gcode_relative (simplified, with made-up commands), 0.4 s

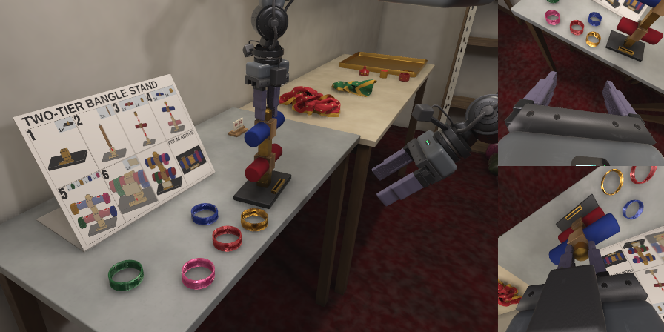R 509 7 218, 0 0 -100, 98 21 0, 29. L 431 321 162, 56 -45 -69, -64 -77 -2, 88. Base. Camera 960 745 532, -42 -77 -47, -88 48 1

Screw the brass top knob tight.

T1 G91 G1 X0.9 Y0.0 Z-0.1 A0.2 B0.2 C-46.3 S0.0
